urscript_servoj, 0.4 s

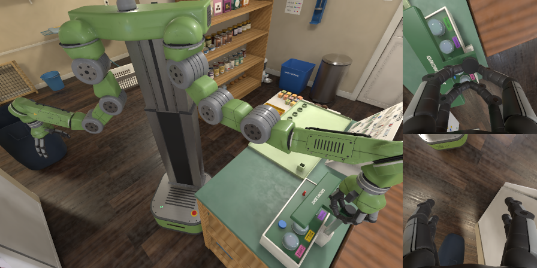R joints 75 -7 46 79 105 165 36, 189 -583 145, 0 0 -100, 100 -10 0, 126, tips 18 -74 147, 18 74 147, -18 74 147, -18 -74 147. L joints 61 49 30 29 127 139 -82, 373 724 263, 1 0 -100, 84 54 1, 19, tips 18 18 145, 18 -18 145, -18 -4 145, -18 5 145. Torso joints 731. Base. Camera 701 412 853, -69 -21 -69, -22 97 -8
servoj([1.3014, -0.1174, 0.8082, 1.3725, 1.8347, 2.8779, 0.6305]) # right
rq_move(0) # right
set_thumb([0.018, -0.074, 0.147]) # right
set_index([0.018, 0.074, 0.147]) # right
set_middle([-0.018, 0.074, 0.147]) # right
set_ring([-0.018, -0.074, 0.147]) # right
servoj([1.0689, 0.8584, 0.5303, 0.5094, 2.2251, 2.4245, -1.4254]) # left
rq_move(216) # left
set_thumb([0.018, 0.018, 0.145]) # left
set_index([0.018, -0.018, 0.145]) # left
set_middle([-0.018, -0.004, 0.145]) # left
set_ring([-0.018, 0.005, 0.145]) # left
set_torso([0.731])
set_base([0.000, 0.000, 0.0000])

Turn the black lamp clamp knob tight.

servoj([1.3023, -0.1182, 0.8087, 1.3729, 1.8350, 2.8780, 0.6297]) # right
servoj([1.0714, 0.8590, 0.5414, 0.4939, 2.2276, 2.4214, -1.4853]) # left
rq_move(247) # left
set_thumb([0.018, -0.013, 0.128]) # left
set_index([0.018, 0.026, 0.117]) # left
set_middle([-0.018, 0.036, 0.112]) # left
set_ring([-0.018, -0.037, 0.112]) # left
set_base([0.000, 0.000, -0.0001])
